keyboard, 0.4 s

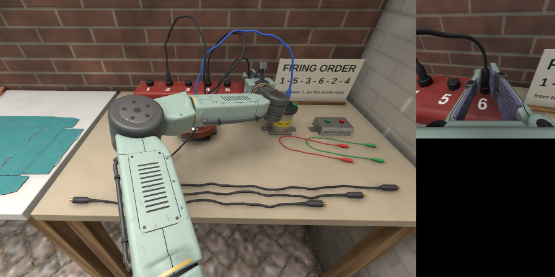R 151 309 724, -11 8 99, 99 -1 11, 15. Base. Camera 1307, 0 65 76, 100 0 0

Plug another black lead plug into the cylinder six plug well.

> z15
